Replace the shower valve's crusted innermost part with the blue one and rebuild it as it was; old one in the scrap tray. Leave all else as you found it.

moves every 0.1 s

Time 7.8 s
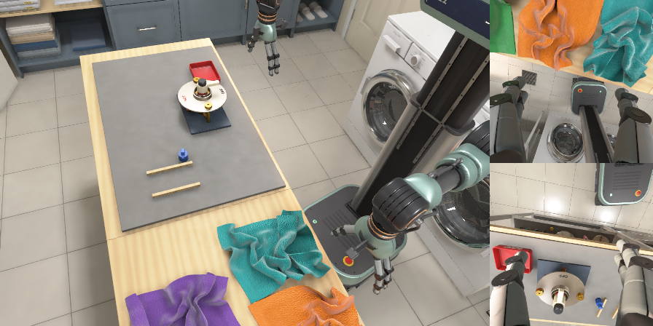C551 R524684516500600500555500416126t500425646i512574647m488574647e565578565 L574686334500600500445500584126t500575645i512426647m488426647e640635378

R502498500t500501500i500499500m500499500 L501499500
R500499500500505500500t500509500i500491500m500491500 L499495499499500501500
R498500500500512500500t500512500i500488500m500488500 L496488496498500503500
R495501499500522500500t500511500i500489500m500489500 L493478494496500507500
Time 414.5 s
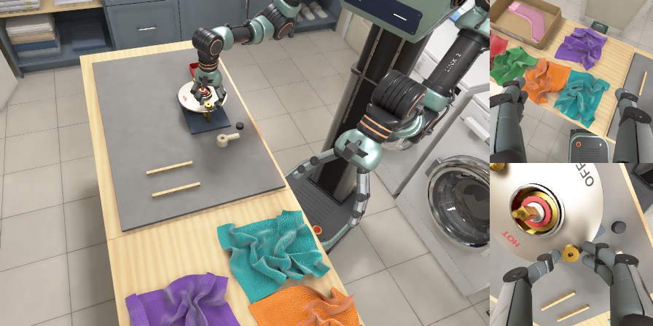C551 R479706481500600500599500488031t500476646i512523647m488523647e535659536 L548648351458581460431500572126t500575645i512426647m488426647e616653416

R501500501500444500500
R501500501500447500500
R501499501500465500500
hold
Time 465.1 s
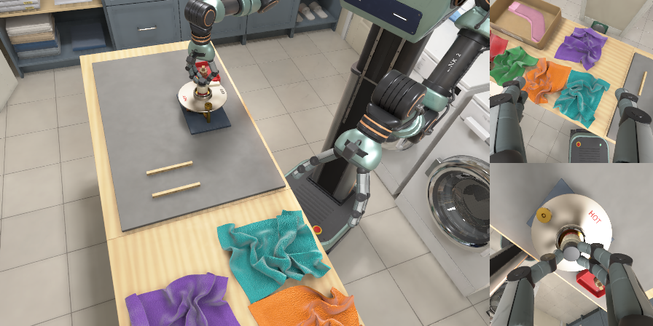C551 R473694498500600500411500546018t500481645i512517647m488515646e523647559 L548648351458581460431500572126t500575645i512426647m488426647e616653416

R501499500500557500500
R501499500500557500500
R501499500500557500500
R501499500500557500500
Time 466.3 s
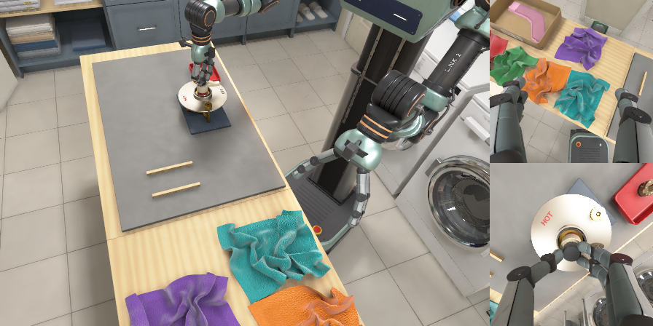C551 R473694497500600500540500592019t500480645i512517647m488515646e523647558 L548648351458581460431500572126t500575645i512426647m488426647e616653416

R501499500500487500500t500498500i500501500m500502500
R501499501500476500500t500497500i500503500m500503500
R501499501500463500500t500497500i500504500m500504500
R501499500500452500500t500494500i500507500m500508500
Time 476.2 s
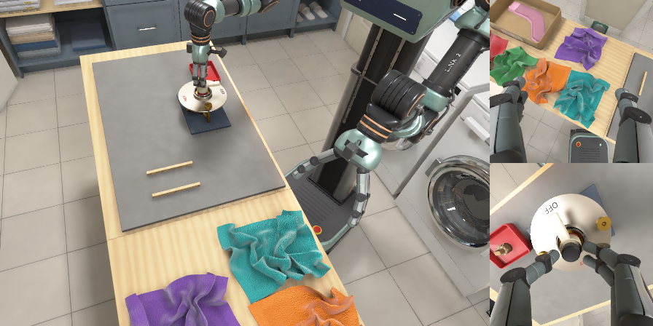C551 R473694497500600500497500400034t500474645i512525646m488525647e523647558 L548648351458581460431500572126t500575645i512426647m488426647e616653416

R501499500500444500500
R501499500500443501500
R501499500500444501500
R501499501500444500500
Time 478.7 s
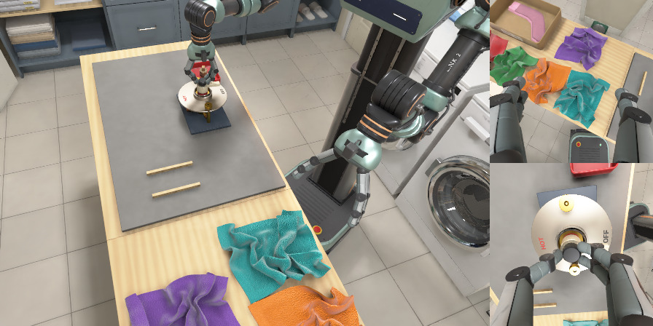C551 R473695498500600500598500520020t500480645i512517646m488517647e523647558 L548648351458581460431500572126t500575645i512426647m488426647e616653416

R502499500500556500500t500511496i500494497m500491496
R502499500500556500500i500494498
R502499501500556500500
R501498501500557500500
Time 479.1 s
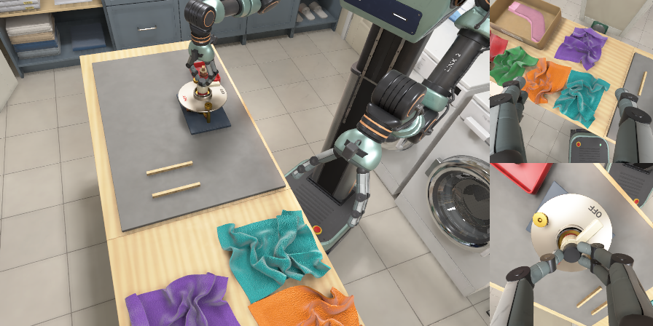C551 R473695498500600500583500444019t500481645i512516646m488517646e523647558 L548648351458581460431500572126t500575645i512426647m488426647e616653416

R501498500500557500500
R501498500500556500500
R501499500500555500500
R501499500500557501500
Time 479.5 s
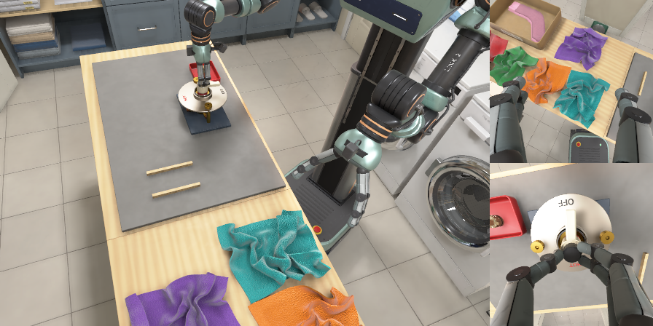C551 R473695498500600500527500404019t500481645i512517646m488517646e523647558 L548648351458582460431500572126t500575645i512426647m488426647e616653416

R501498500500557501500
R501498500500556500500
R501499501500556500500
R501499500500557500500
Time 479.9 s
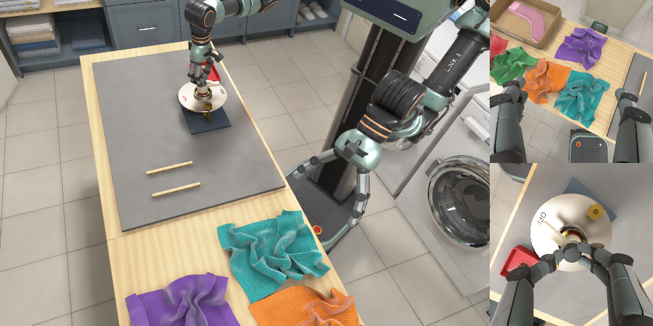C551 R473695498500600500441500419019t500481645i512517646m488517646e523647558 L548648351458581460431500572126t500575645i512426647m488426647e616653416

R501499500500558500500
R501498500500556500500
R501498501500557500500
R501499501500557501500
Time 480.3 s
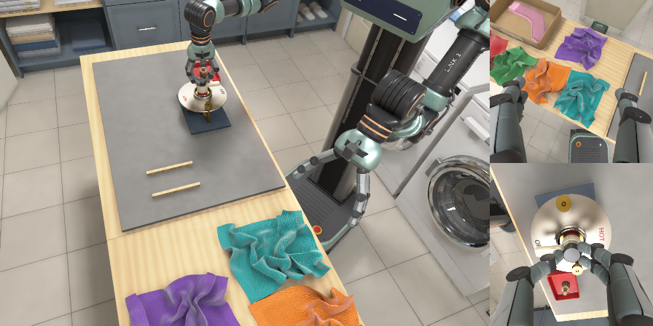C551 R473695498501600500401501488019t500481645i512517646m488517646e523647558 L548648351458581460431500572126t500575645i512426647m488426647e616653416

R501499501500556501500
R502499500500556500500
R501499501500556500500
R501498500500556500500
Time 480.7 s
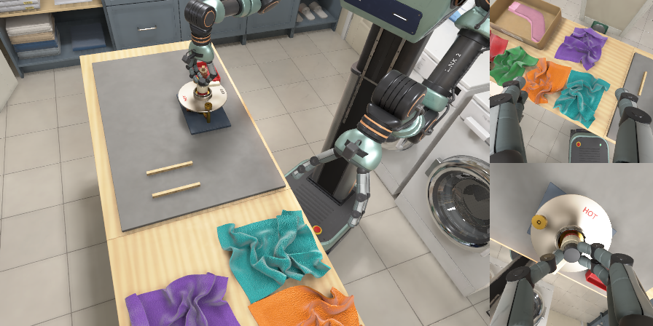C551 R473695497500600500416500554019t500481645i512517646m488517646e523647558 L548648351458581460431500572126t500575645i512426647m488426647e616653416

R501498501500556500500
R501499500500556500500
R502499501500557500500
R502498501500557500500
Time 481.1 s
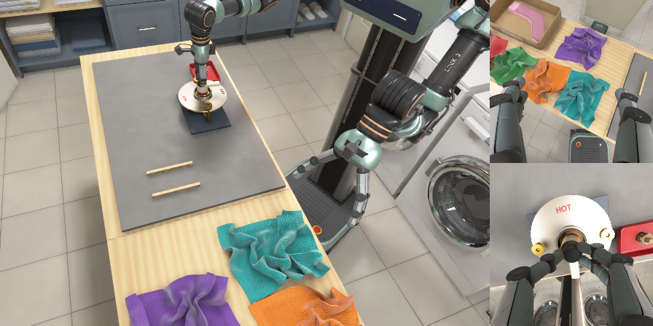C551 R473695498500600500491500600019t500481645i512517646m488517646e523647558 L548648351458582460431500572126t500575645i512426647m488426647e616653416

R502499501500552500500
R501499500500535500500
hold
hold
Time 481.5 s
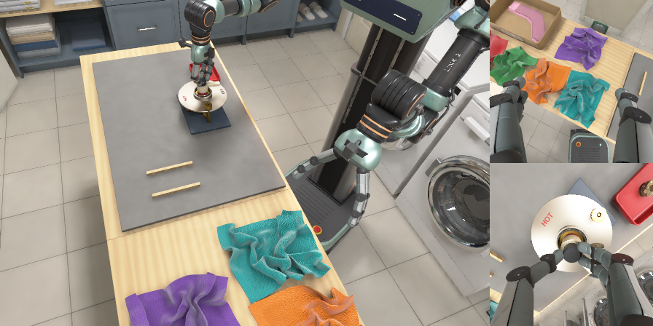C551 R473695498500600500541500591019t500481645i512517646m488517646e523647558 L548648351458581460431500572126t500575645i512426647m488426647e616653416

hold
R502498500500499500500t500505499i500497499m500495499
R502498501500496500500t500499500i500499500m500499500
R501498501500487500500t500498500i500502500m500502500
R501499500500477500500t500498500i500503500m500503500
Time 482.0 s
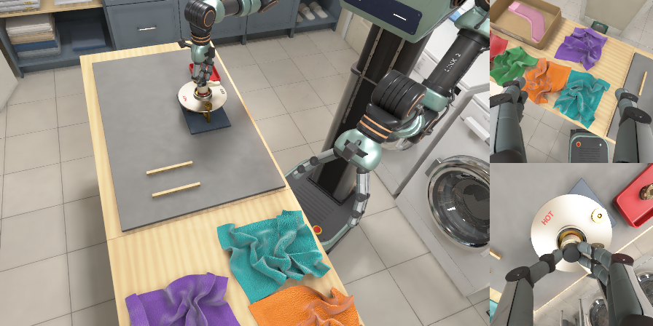C551 R473695498500600500536500593021t500479645i512517646m488518647e523647559 L548648351458582460431500572126t500575645i512426647m488426647e616653416

R501499500500463501500t500497500i500504500m500504500
R502499500500452501500t500496500i500506500m500506500
R501499501500447500500t500496500
R501499500500447500500t500498500i500504500
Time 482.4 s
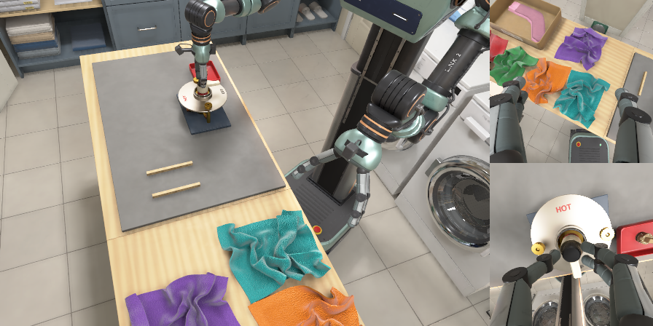C551 R473695498500600500481500598030t500475645i512522646m488523647e523647558 L548648351458581460431500572126t500575645i512426647m488426647e616653416

R501499500500446500500
R502499500500446500500
R501498501500446500500
R501498501500446500500
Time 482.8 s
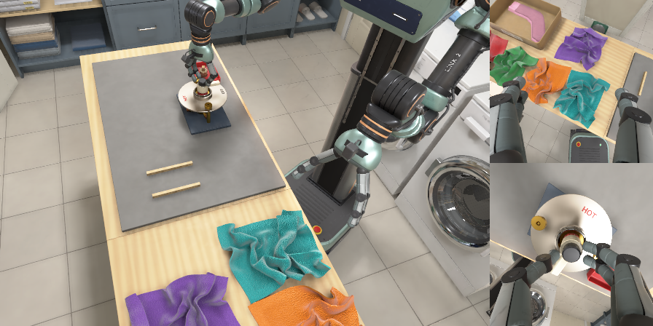C551 R473695498500600500418500557033t500474645i512524646m488525647e523647558 L548648351458582460431500572126t500575645i512426647m488426647e616653416

R501499500500446500500
R501499500500447500500
R501499500500447500500
R501499501499446500500
